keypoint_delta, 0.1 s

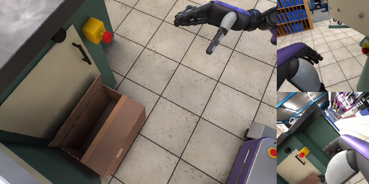R 204 644 514, -80 13 -59, -60 -11 79, 168, tips 26 -18 216, 37 182 218, 7 183 219, -22 184 213, -49 181 180. L -57 586 -317, -38 90 20, 47 0 88, 168, tips 26 18 216, 37 -182 218, 7 -183 219, -22 -184 213, -49 -181 180. Camera 1193, -6 93 36, 100 6 0

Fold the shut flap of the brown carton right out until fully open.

R500500500 L500500500
